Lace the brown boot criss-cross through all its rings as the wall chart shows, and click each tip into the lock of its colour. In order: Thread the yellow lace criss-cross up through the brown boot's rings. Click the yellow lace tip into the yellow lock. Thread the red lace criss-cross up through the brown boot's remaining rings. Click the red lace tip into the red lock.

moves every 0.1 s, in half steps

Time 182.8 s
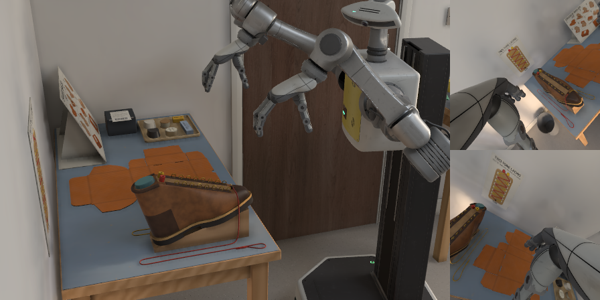C525 R496645678500600500400500493104t509490633i525612635m507613635r489613631e520609767 L531639578500600500600500507104t509510633i525388635m506387635r489387631e617648556

R502498502 L502498502
R502496502 L502494502
R502488504e500492496 L502486504e500488500
R502476504e498478498 L504476504e500478500
R502464504e498466498 L504464504e500466500
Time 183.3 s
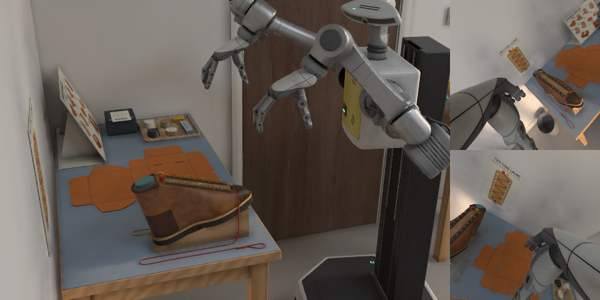C525 R496641678500600500400500493104t509490633i525612635m507613635r489613631e520606767 L531635578500600500600500507104t509510633i525388635m506387635r489387631e617645556

R504454502e500460496 L504454502e500456500
R504446502e502456494 L502446502e500448502
R502448502e502456496 L502446502e500448502
R502454504e500460496 L502452504e500454500
R502456504e498462496 L502458504e500458500
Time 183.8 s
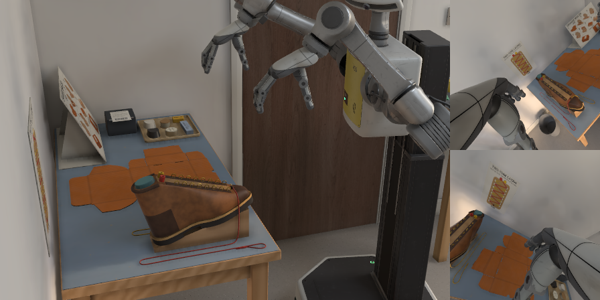C525 R496629679500600500400500493104t509490633i525612635m507613635r489613631e520595766 L531623578500600500600500507104t509510633i525388635m506387635r489387631e617633556

R502456502e498460496 L502456502e500458500
R502456502e500458496 L502454502e500456500
R502458502e500460496 L504458502e500458500
R502456504e500460496 L504456504e500458500
R504458504e498462496 L502458504e500460500
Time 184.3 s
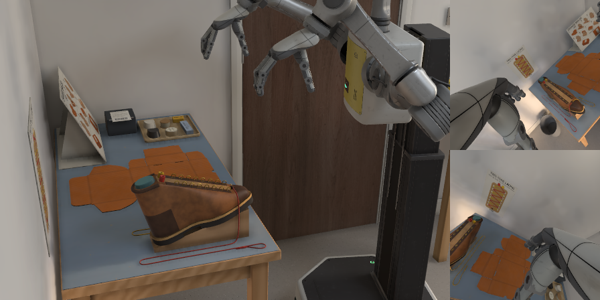C525 R496618678500600500400500493104t509490633i525612635m507613635r489613631e520583766 L531612578500600500600500507104t509510633i525388635m506387635r489387631e617622556

R504458504e498460496 L502456504e500458500
R502456502e498460496 L502456502e500458500
R502452502e500458496 L502452502e500454500
R502456502e500460496 L504454502e500456500
R502460504e498462496 L504458504e500458500
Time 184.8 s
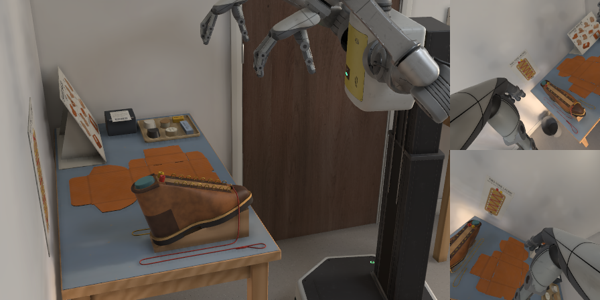C525 R496606678500600500400500493104t509490633i525612635m507613635r489613631e520572766 L531600578500600500600500507104t509510633i525388635m506387635r489387631e617610556

R502458504e498460496 L502458504e500458500
R502454504e500458496 L502454504e500456500
R504456502e500460496 L502454504e500456500
R504462502e498464496 L504462504e500462500
R504472502e496470498 L504472502e500472498
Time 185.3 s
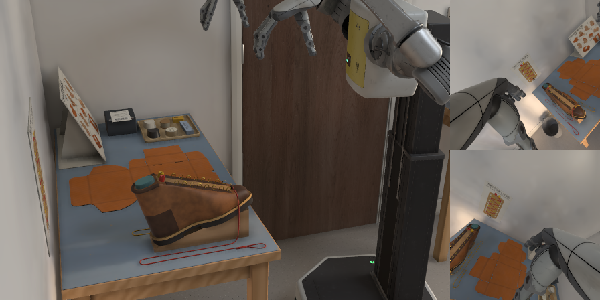C525 R496596678500600500400500493104t509490633i525612635m507613635r489613631e520561766 L531590578500600500600500507104t509510633i525388635m506387635r489387631e617599556

R502484504e496484498 L502484502
hold
hold
hold
hold
hold
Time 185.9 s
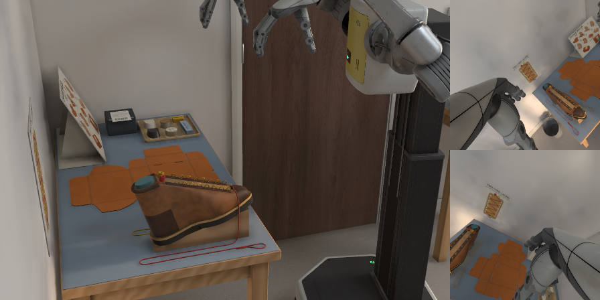C525 R496595678500600500400500493104t509490633i525612635m507613635r489613631e520559767 L531589578500600500600500507104t509510633i525388635m506387635r489387631e617598556

B501502501
B503510505
B505520510
B507530514
B510539519
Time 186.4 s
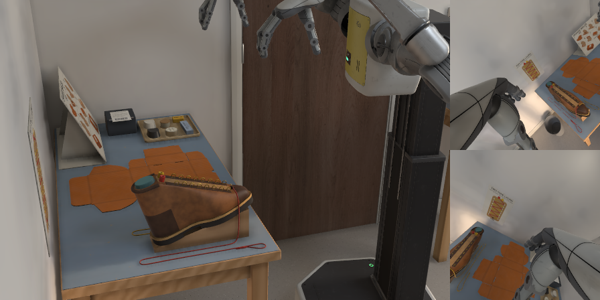C525 R496595669500600500400500490104t509490633i525612635m507613635r489613631e517559756 L533588569500600500600500510104t509510633i525388635m506387635r489387631e620598548

B512547523
L504500496 B513553526
B514556527
B514557528
B513556528
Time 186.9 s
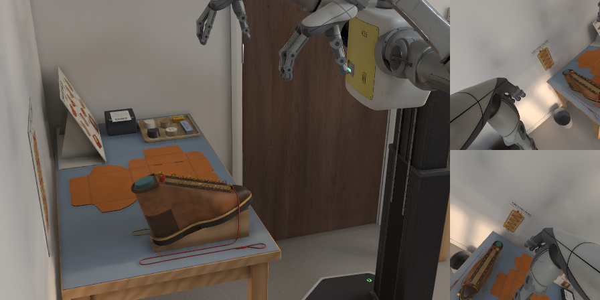C525 R496595626500600500402500481104t509490633i525612635m507613635r489613631e509559717 L543589530500600501598500519104t509510633i525388635m506387635r489387631e631598520

B513553526
B512546523
B510539520
B507531515
B505521510
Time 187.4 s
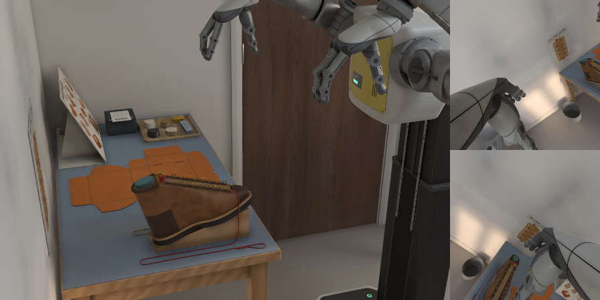C525 R500595592500600501404500473104t509490633i525612635m507613635r489613631e505559685 L554589500500600501596500526104t509510633i525388635m506387635r489387631e643597497

B503510505
hold
hold
hold
hold
